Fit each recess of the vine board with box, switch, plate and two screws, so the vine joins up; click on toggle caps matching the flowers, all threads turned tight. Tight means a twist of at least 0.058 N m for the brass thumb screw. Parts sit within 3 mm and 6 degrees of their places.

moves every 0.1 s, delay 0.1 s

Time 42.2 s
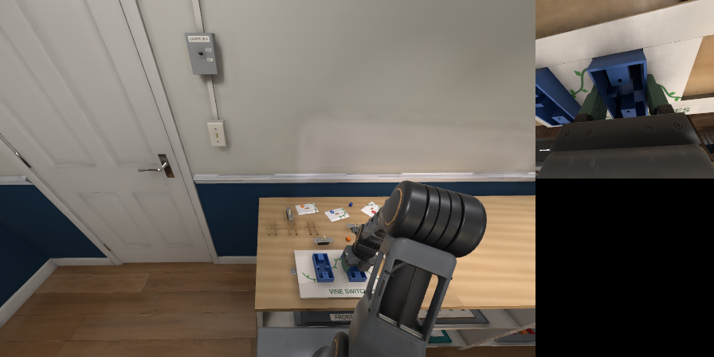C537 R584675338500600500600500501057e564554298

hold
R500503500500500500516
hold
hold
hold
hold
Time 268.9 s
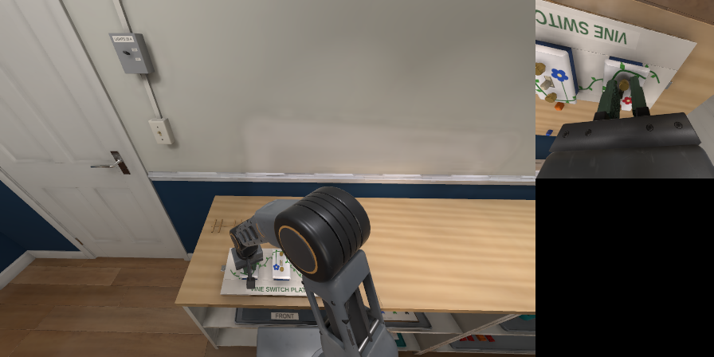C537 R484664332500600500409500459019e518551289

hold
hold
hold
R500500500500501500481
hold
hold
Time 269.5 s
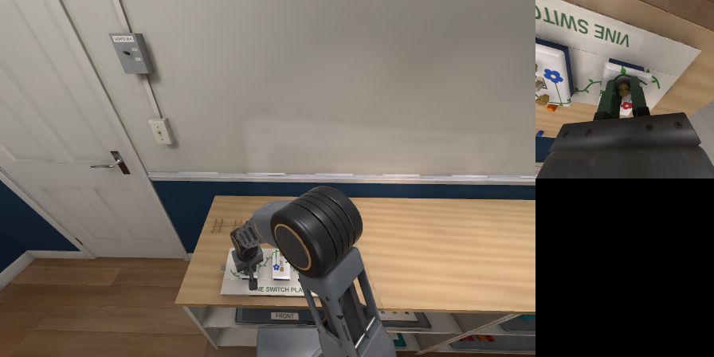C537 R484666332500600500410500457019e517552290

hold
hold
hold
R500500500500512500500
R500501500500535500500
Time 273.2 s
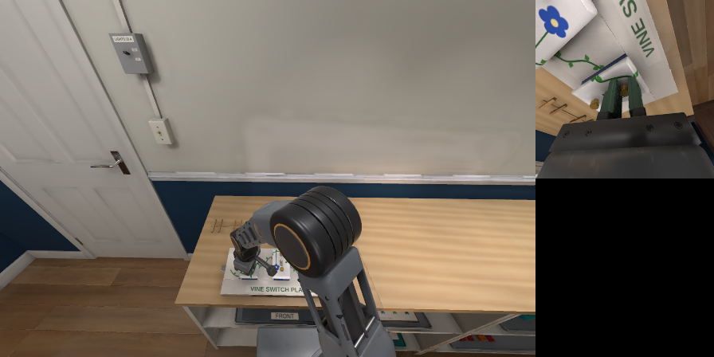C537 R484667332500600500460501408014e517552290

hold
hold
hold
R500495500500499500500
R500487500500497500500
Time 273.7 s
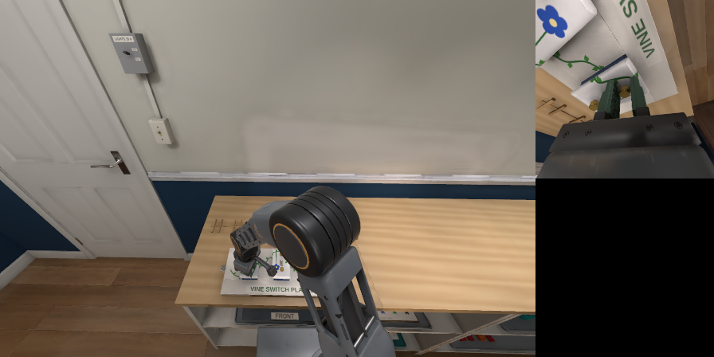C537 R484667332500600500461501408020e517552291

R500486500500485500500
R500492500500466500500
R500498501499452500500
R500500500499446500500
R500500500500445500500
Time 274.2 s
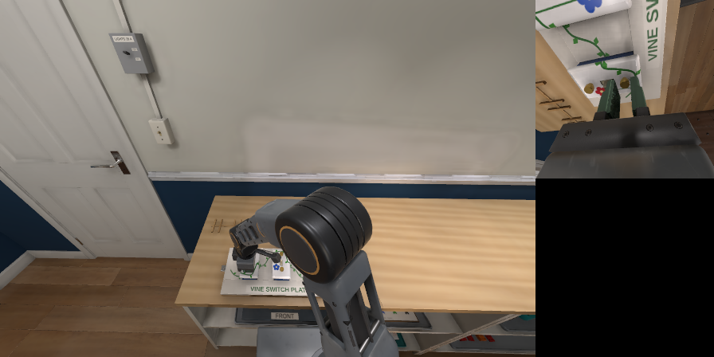C537 R484663332500600500506500400020e519550288

R500500500500444500500
R500500500500444500500
R501501500500444500500
R501500500499443500500
R500500500499443500500
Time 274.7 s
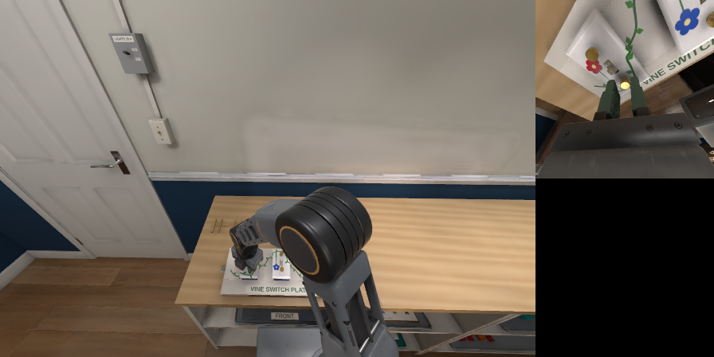C537 R484663332500600501590500457020e519550288

R500500500500443500500
R500500500500443500500
R500500500500443500500
R500500501500443500500
R500500500500444500500
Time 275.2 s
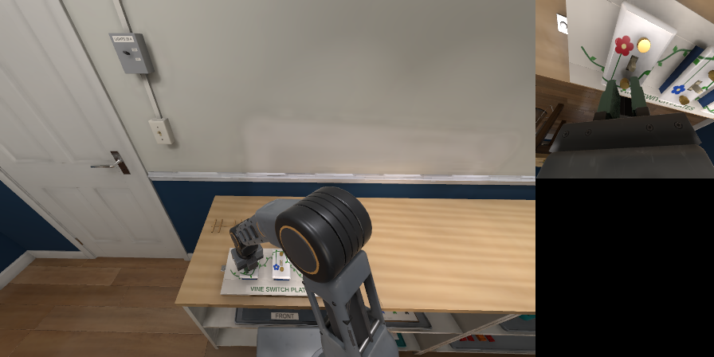C537 R484663332500600500580500560020e519550288

R500500500500444500500
R500500500500444500500
R500500500499444500500
R501500500499443500500
R501500500500443500500
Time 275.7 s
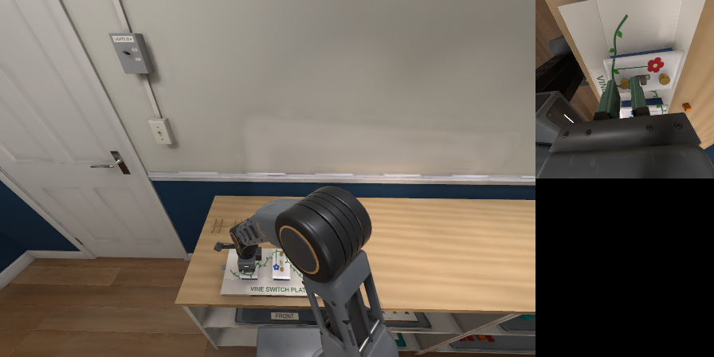C537 R484663332500600500486500599020e519550288

R500500500500444500500
R500500500500444500500
R500500501500443500500
R500500500500443500500
R500500500500446500500
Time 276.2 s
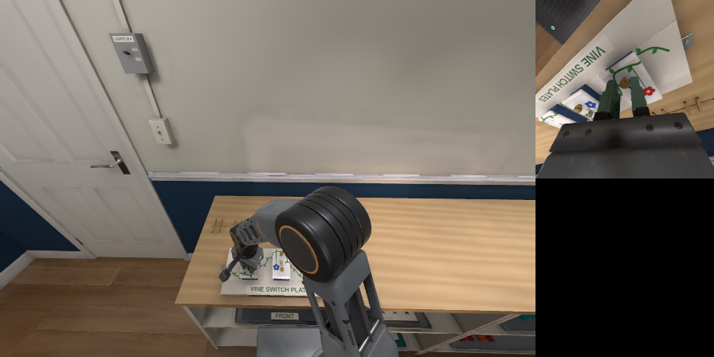C537 R484663332501600500406501534020e519550288

R500500500499449500500
R500504500499462500500
R500511500500481501500
R501512500500493501500
hold
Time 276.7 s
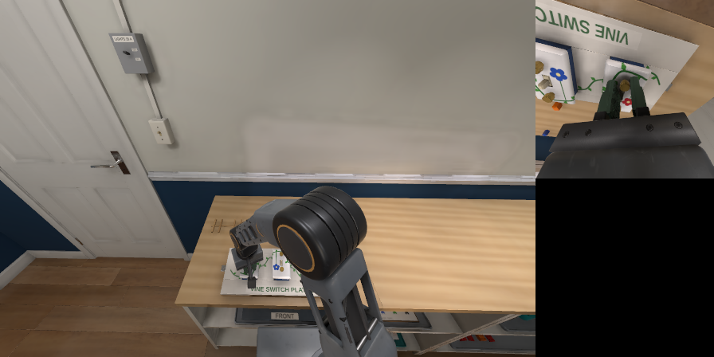C537 R484665332501600500409500458020e518551290

hold
hold
R500500500500500500480
hold
hold
hold
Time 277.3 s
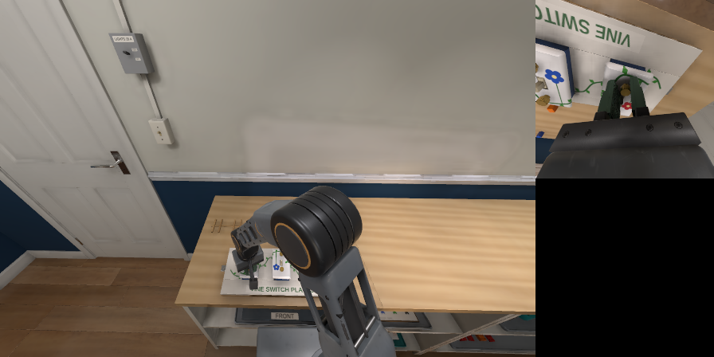C537 R484667332500600500410500457015e518552290

hold
hold
R500500500500513500500
R500501500500536500500
R500501500500551499500
R500501500500556499500
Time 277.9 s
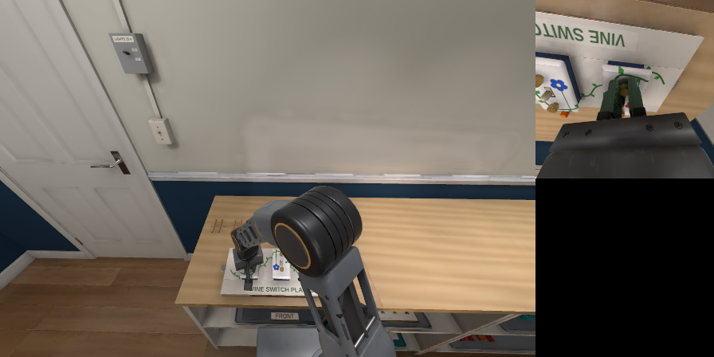C537 R484667332500600500402500480014e517552291

R500502500501556500500
R500502500501556500500
R499502500500556499500
R499502500500556500500
R500502500500557500500
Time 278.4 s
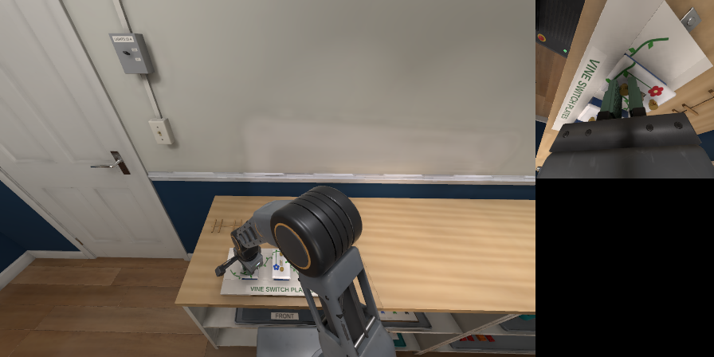C537 R484667332500600500435500576014e517552291

R500502500500556500500
R500502501500556499500
R500502501500556499500
R500502501500556500500
R500502501500556500500
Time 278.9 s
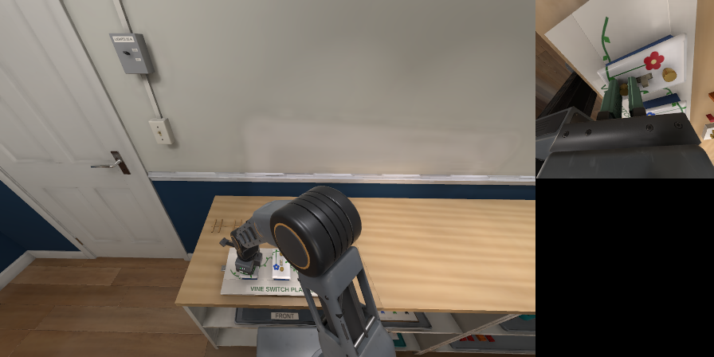C537 R484667332501600500537500593014e517552291

R500502501501556500500
R500502501501556500500
R500502501500556500500
R500502501500556499500
R500502501500556499500
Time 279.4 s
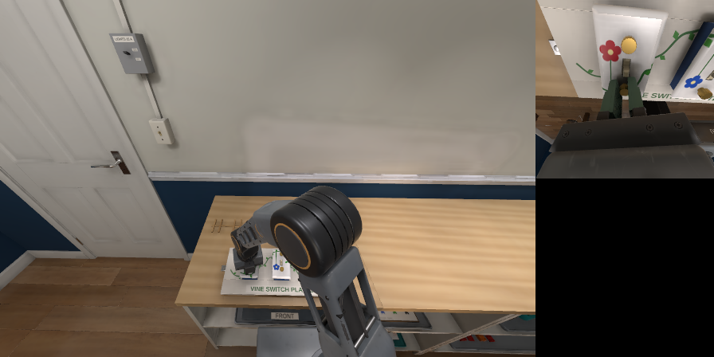C537 R484667332500600500599500513014e517552291

R500502502500556500500
R501502501501557500500
R501502501501556499500
R501502501500557499500
R501502501500556500500
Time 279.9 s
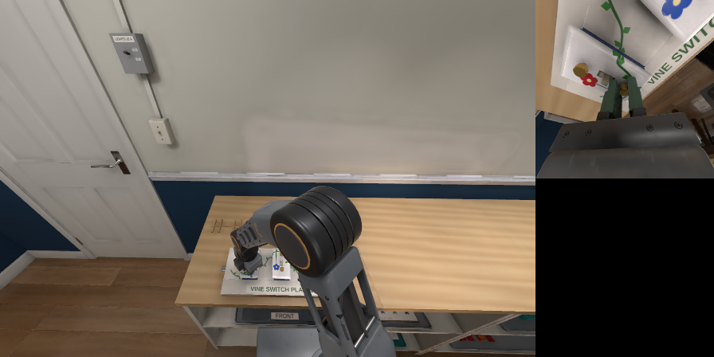C537 R484667332500600500559500419014e517552291

R501502501500556500500
R501502501500556499500
R501502501500543499500
R501502501500520500500
hold
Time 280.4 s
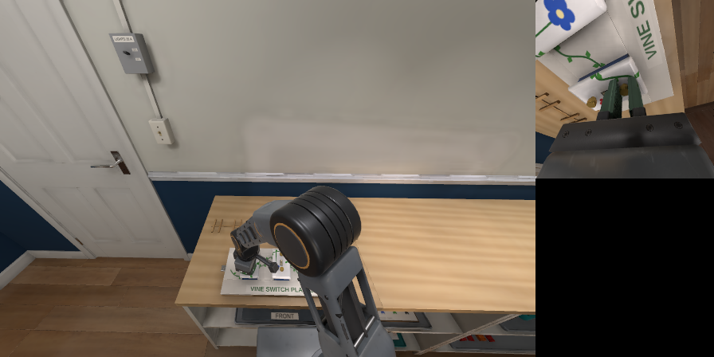C537 R484667332500600500464500407014e517552291

hold
R501502500500500499510
R501502500500500499506
hold
hold
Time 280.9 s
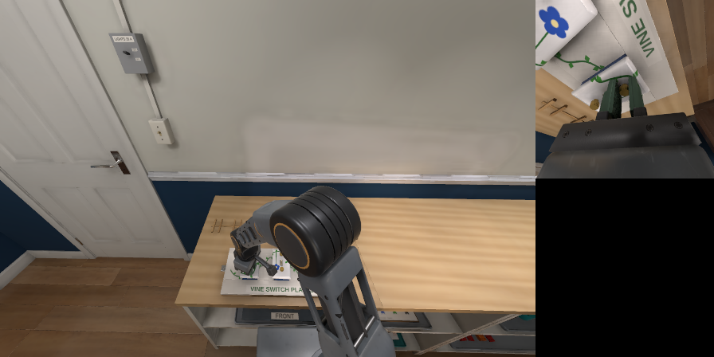C537 R484667332501600500460500409020e517552291

R500498500
R499491500500498500500
R499485500500493500500
R500488500500476501500
R500496500500458501500
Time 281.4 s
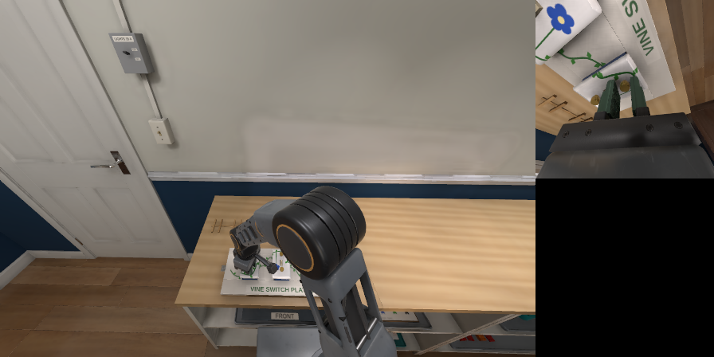C537 R484664332501600500464500407020e519551289

R500500500500448500500
R500500500500444500500
R500500500500442500500
R500500500500443500500
R500500500500444500500
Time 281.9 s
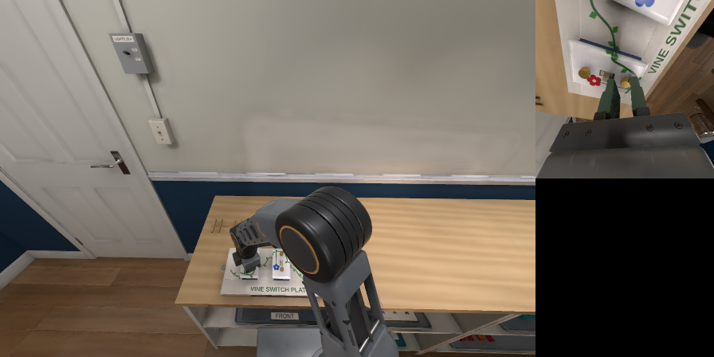C537 R484663332500600500556500417020e519550288

R500500500500443500500
R500500500500443500500
R500500500499443500500
R500500500499442500500
R500500500500443500500
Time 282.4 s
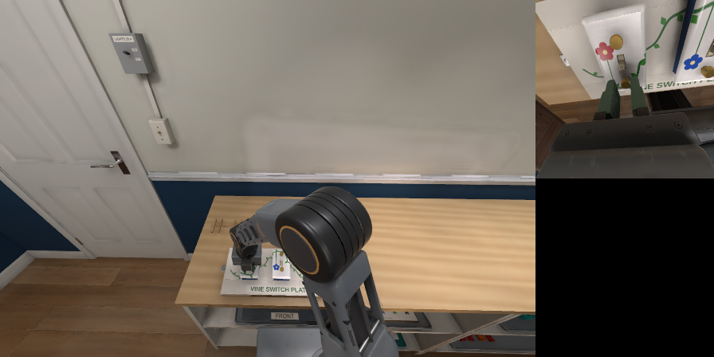C537 R484663332500600500599500511020e519550288

R500500500500443500500
R500500500500443500500
R500500500500442500500
R500500500500444500500
R500500500500447500500
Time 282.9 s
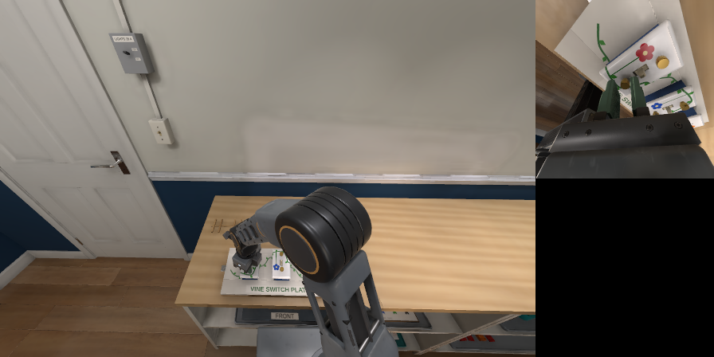C537 R484663332500600500536500593020e519550288

R500501500500454500500
R500508500500472500500
R500514500500488500500
R500510500
hold
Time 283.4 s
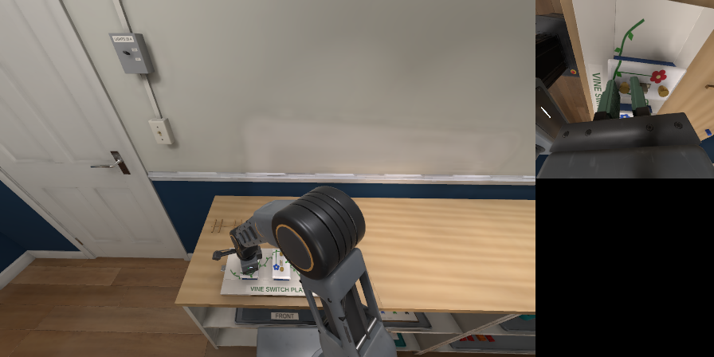C537 R484666332500600500470500595020e518552290

hold
hold
R500500501500500500480
hold
hold
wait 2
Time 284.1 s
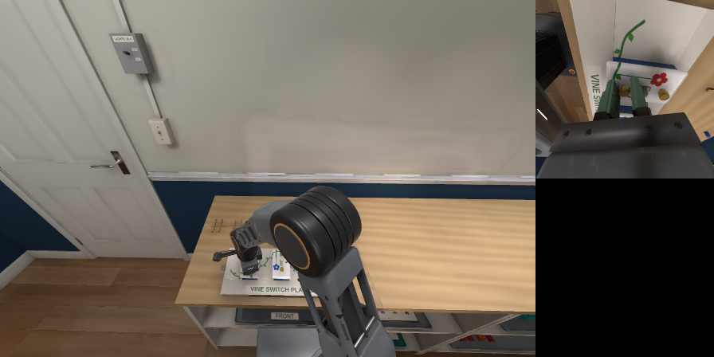C537 R484667332500600500470500595017e517552290

hold
R500500501500504500500
R500501501501524500500
R500501501501545500500
R500501500500554500500
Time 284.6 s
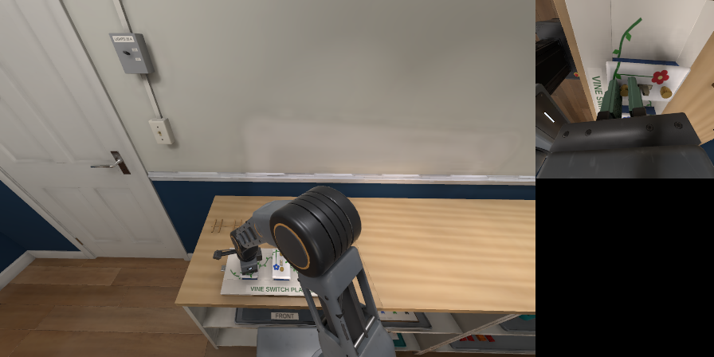C537 R484667332500600500485500599013e517552291

R500502500500556500500
R500502500500556500500
R500502500501555500500
R500502500501555500500
R500502500500555500500
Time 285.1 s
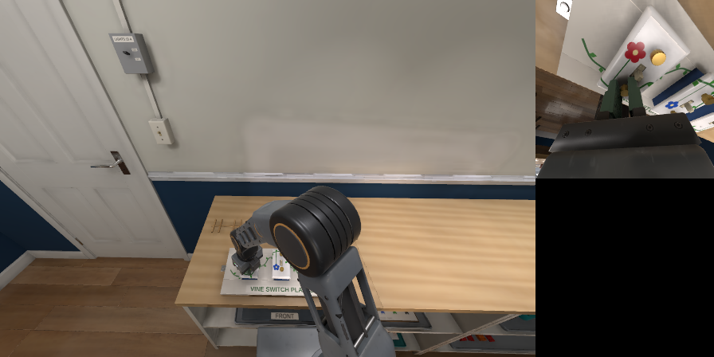C537 R484667332501600500578499563013e517552291

R500502500500556500500
R500502500500556500500
R500502500500556500500
R500502500501556500500
R499502500501556500500
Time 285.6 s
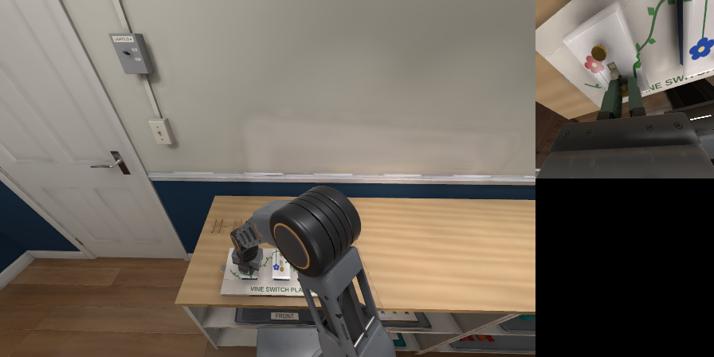C537 R484667332501600500593500463013e517552291

R499502500500556500500
R499502500500556500500
R499502500501557500500
R499501500501556500500
R500501501500552501500
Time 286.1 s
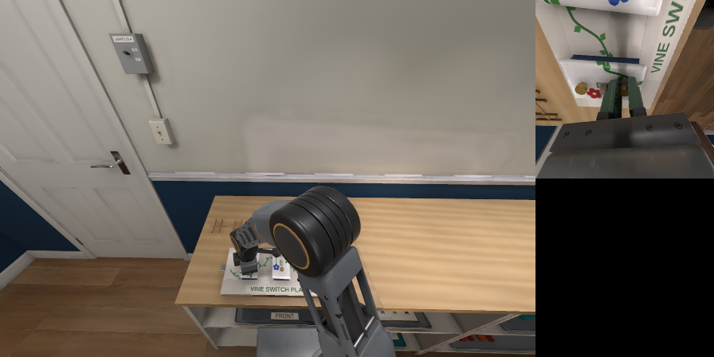C537 R484667332501600500513500401014e517552291

R500501501500534500500
R500501500
hold
hold
R500501500500500500510
R500501500500500500506
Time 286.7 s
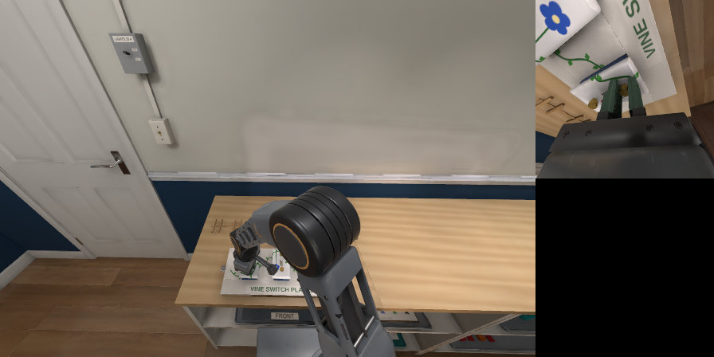C537 R484667332501600500463500407014e517552291

hold
hold
hold
hold
R500495500500499500500
R500487501500497500500
